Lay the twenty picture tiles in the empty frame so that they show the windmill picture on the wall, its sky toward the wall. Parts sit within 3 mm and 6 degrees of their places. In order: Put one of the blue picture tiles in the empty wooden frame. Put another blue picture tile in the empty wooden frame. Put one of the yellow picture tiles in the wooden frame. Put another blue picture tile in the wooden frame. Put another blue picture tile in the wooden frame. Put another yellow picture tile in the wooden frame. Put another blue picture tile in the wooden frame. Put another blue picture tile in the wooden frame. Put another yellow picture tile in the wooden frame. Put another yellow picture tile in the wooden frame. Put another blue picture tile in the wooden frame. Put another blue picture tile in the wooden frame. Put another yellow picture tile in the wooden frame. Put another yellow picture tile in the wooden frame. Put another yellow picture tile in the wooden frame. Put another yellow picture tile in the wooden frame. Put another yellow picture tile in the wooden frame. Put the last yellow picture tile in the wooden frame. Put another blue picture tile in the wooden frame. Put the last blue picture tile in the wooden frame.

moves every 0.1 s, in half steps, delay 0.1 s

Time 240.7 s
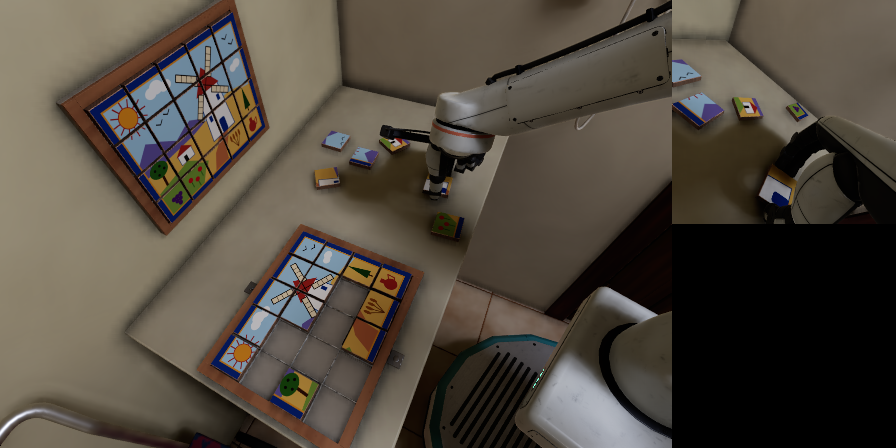C552 R545644388499600500535500593050t521531676i534603678m509603678r486558589l469557581e600520298

Rr500501496l501501497
Rr500501496l501501497
Rr500501496l500501497
Rr500501496l500501497
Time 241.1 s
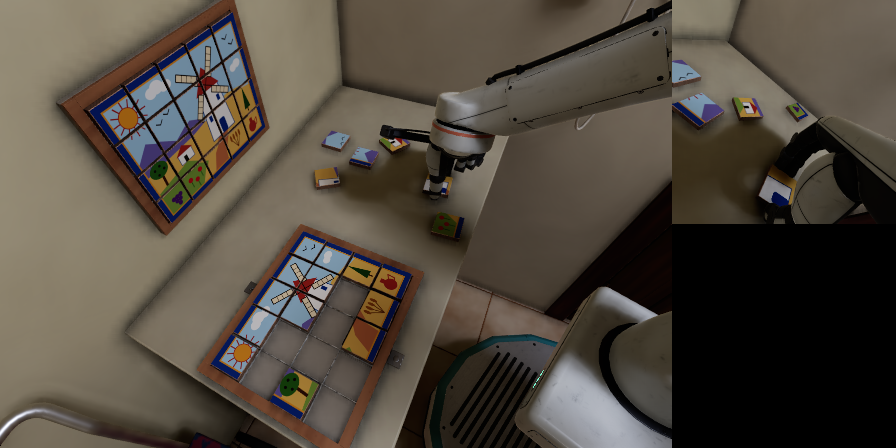C552 R545644388499600500535500593050t521531676i533602678m509602678r486558585l470558576e600520298

hold
R503498500r499501497l500501497
R503488500
R502474501r499502498
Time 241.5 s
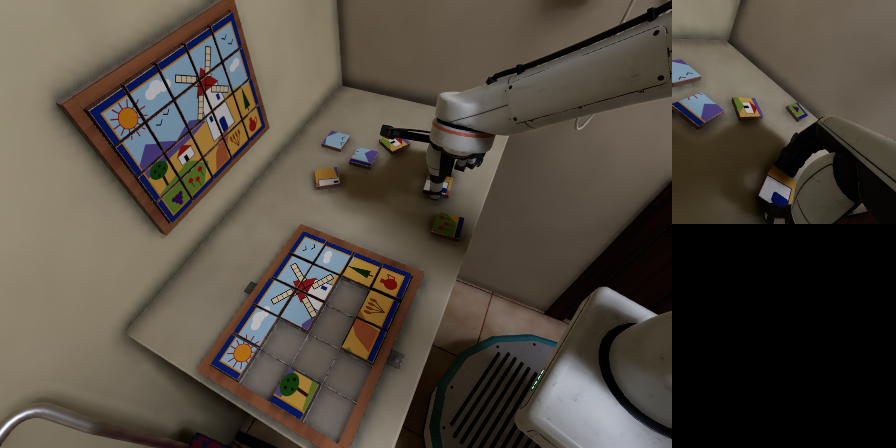C552 R546644388500600500536500593049t521532676i533603678m509602678r486559581l469559573e601520298

R500466497
R493466489
R487470479
R472472461500502500500
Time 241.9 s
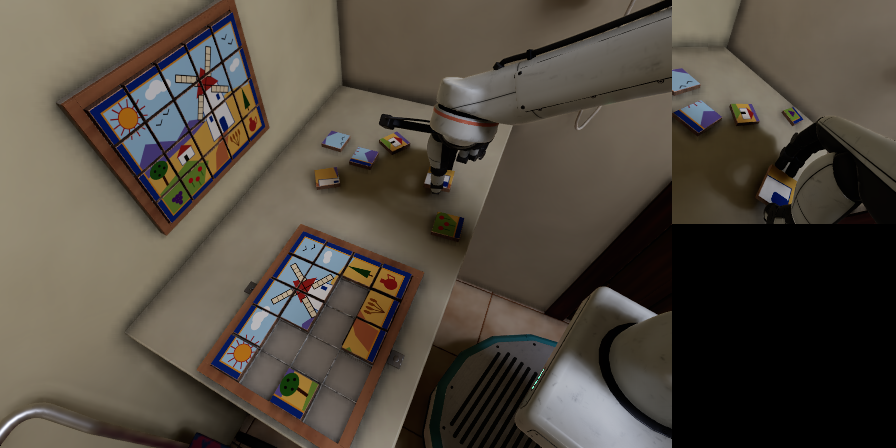C552 R545637386500600500536500593049t521532676i533603678m509602678r485560579l469559572e603520295

R461474444
R449484429498504499500
R446496421497504500500
R441502417497504500500
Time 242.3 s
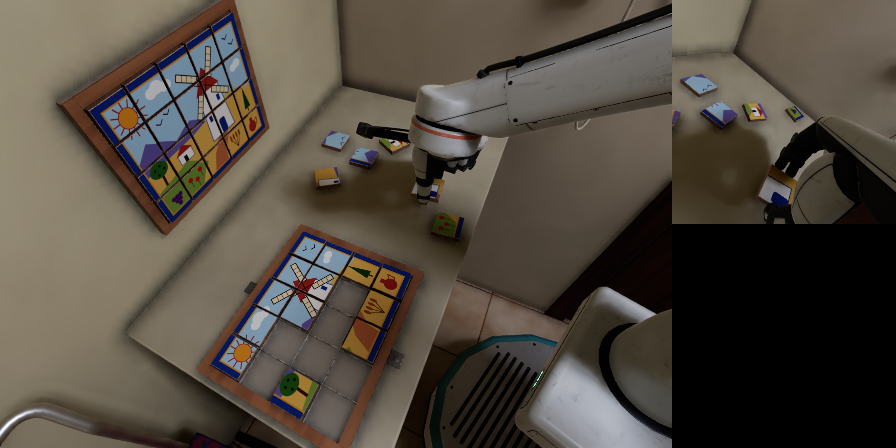C552 R537633376500600501538499593049t521532676i533603678m509602678r485560579l469559572e604520293

R440500416497504500500
R441500417497504500500
R442500416497504500500
R442500416497504500500
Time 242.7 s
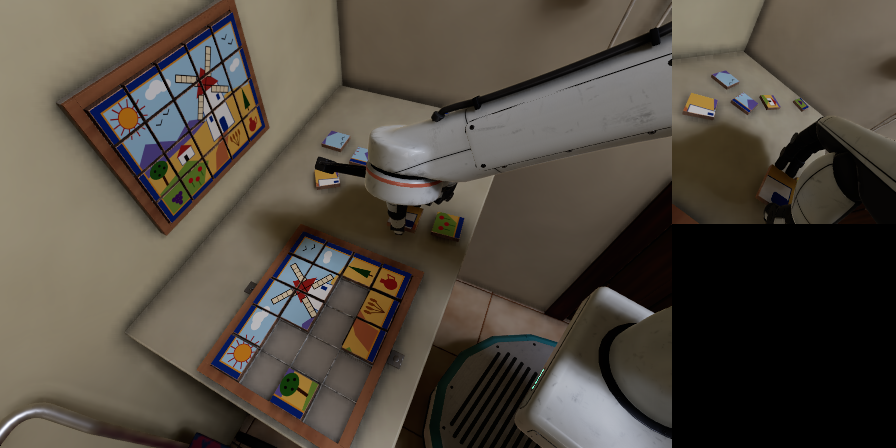C552 R522633356500600501541499591049t521532676i533603678m509602678r485560579l469559572e598520292

R441500417
R443500419496502502500
R443500419496504502500
R441500417497504500500
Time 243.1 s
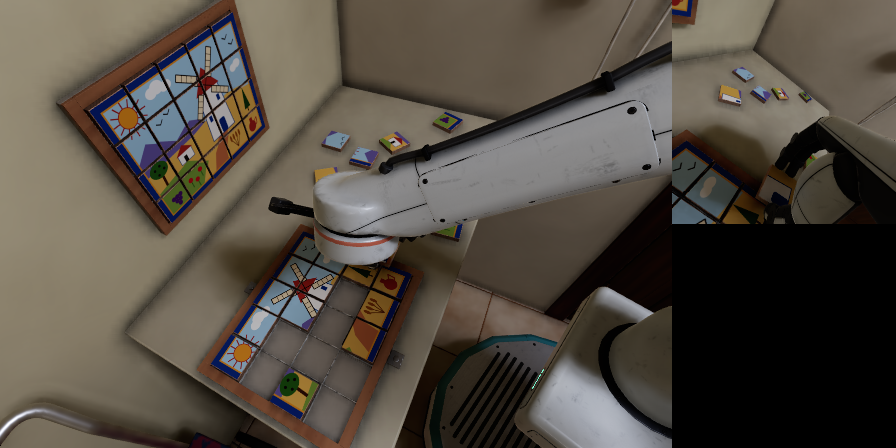C552 R508633338500600501544499590049t521532676i533603678m509602678r485560579l469559572e590522291

R443502419497504500500
R449506427
R459512440496502502500
R472512459
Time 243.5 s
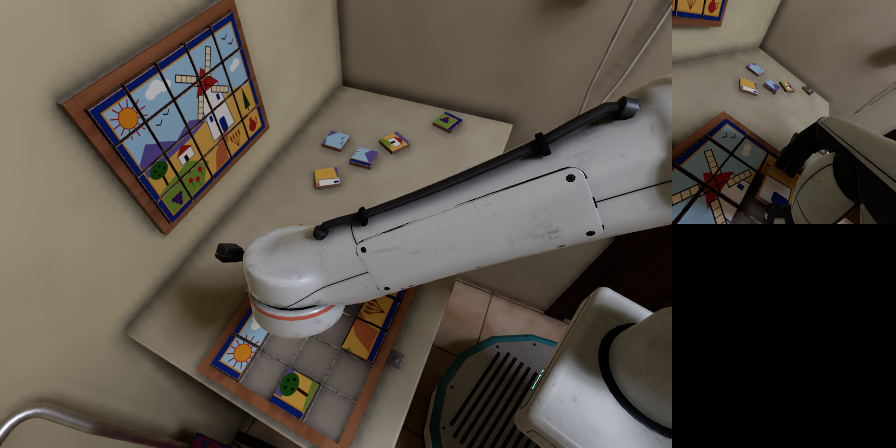C552 R496634322501600501546499589049t521532676i533603678m509602678r485560579l469559572e579526288

R484508476499502502500
R495504491
hold
R502498501
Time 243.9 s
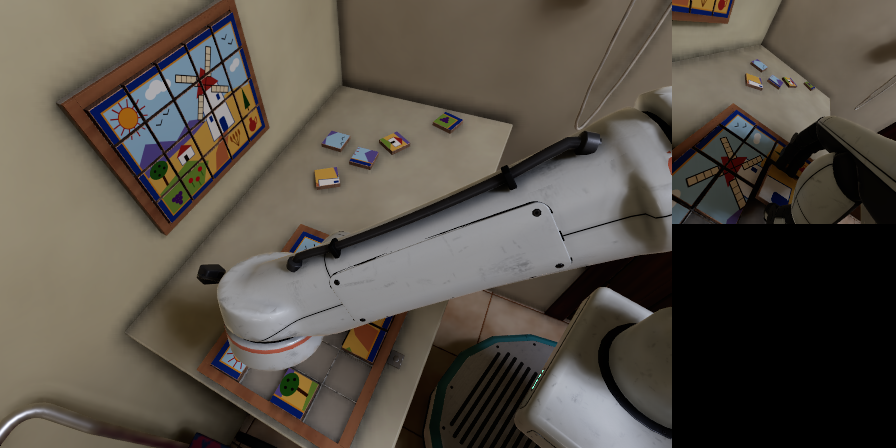C552 R492636317500600501548499588049t521532676i533603678m509602678r485560579l469559572e574528286

hold
hold
R502508501499498502500
R499518502499496502500t501513498i500494499m500494499
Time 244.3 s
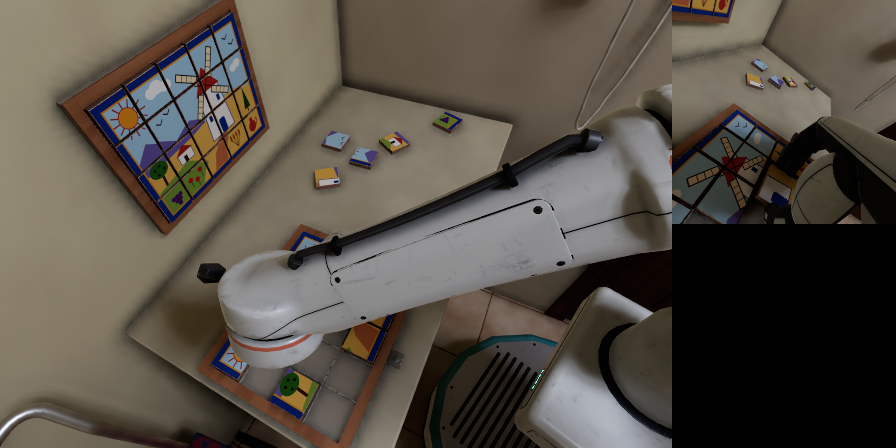C552 R492636317500600500547500588049t521532676i533603678m509602678r485560579l469559572e574528286

R499520502t500504500i500498500m500498500
R502514501t500499500i500501500m500501500
Rt500499500
R503500500t500499500i500502500m500502500
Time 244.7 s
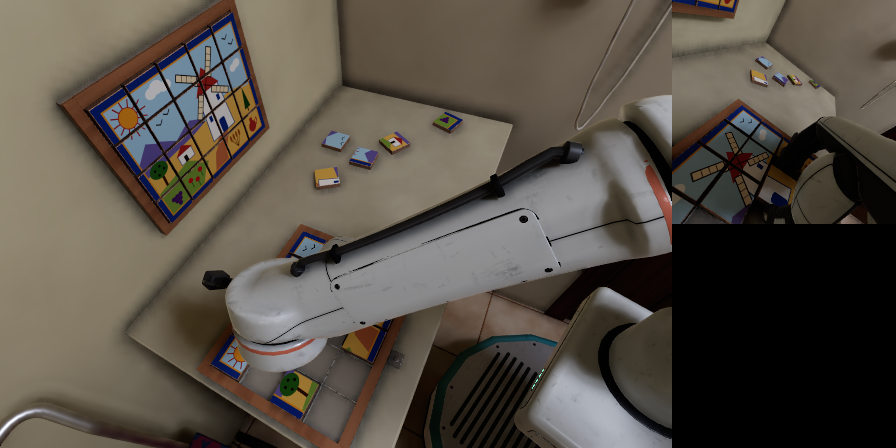C552 R492640317500600500546500589052t521530677i533604678m509604678r485560579l469559572e573528286

R503498500502500501500t500498500i500503500m500502500
R503498500503498500500t500497500i500503500m500503500
R501496498508500496500r500499502l500499502
R501492498514500493500m500501500r501496504
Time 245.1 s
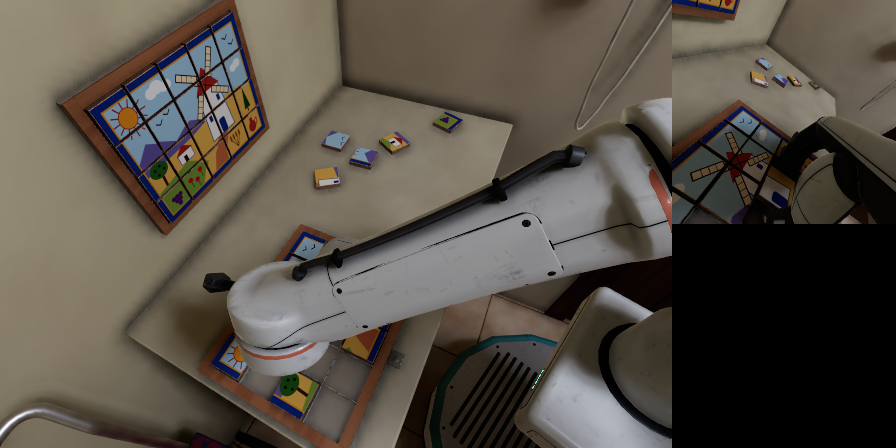C552 R492640317500600502545499589058t521528677i533607678m509606678r485560580l469559572e573528286

R502492501516500493500r501498508l501497507
R503494505515500494500r501499506l500499504
R508498515i500499500r500500504l501498508
R513498521501500498500r499500503l501499506
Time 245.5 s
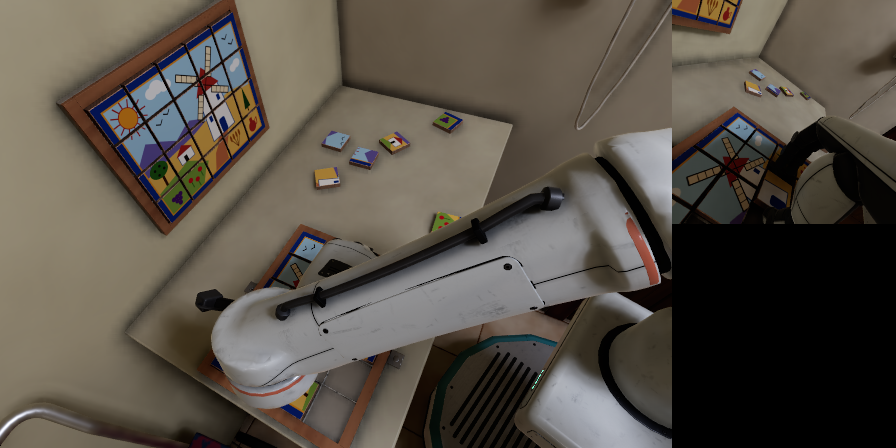C552 R492639318505599512545487588059t521526677i533607678m509607678r487558587l469557578e569530284

R513498521r499500503l502498504
R508498515r500500503l501500502
Rr500500503
Rr500500503
